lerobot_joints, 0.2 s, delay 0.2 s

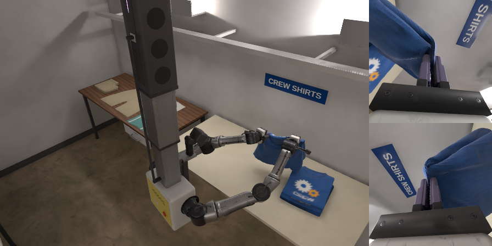R joints 101 28 -62 47 74 -49 -90, 812 -280 417, 91 28 -32, -30 -9 -95, 4. L joints 107 -13 -70 45 27 -77 -30, 713 -113 418, 95 9 -31, 31 2 95, 7. Torso joints 173. Base. Camera -519 -1056 1529, 44 71 -55, 82 -56 -7
{"right_j1.pos": 101.4, "right_j2.pos": 27.8, "right_j3.pos": -62.4, "right_j4.pos": 46.7, "right_j5.pos": 74.1, "right_j6.pos": -49.2, "right_j7.pos": -90.4, "right_grip.pos": 4, "left_j1.pos": 107.0, "left_j2.pos": -13.3, "left_j3.pos": -70.0, "left_j4.pos": 45.2, "left_j5.pos": 27.4, "left_j6.pos": -77.0, "left_j7.pos": -30.0, "left_grip.pos": 7, "t1.pos": 172.6, "forward.pos": 0.0, "left.pos": 0.0, "turn_left.pos": 0.0}

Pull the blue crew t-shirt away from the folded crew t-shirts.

{"right_j1.pos": 101.4, "right_j2.pos": 27.8, "right_j3.pos": -62.3, "right_j4.pos": 46.7, "right_j5.pos": 74.2, "right_j6.pos": -49.1, "right_j7.pos": -90.6, "right_grip.pos": 1, "left_j1.pos": 107.1, "left_j2.pos": -13.4, "left_j3.pos": -70.1, "left_j4.pos": 45.0, "left_j5.pos": 27.3, "left_j6.pos": -77.0, "left_j7.pos": -29.9, "left_grip.pos": 4, "t1.pos": 172.6, "forward.pos": -0.1, "left.pos": 0.2, "turn_left.pos": -0.1}
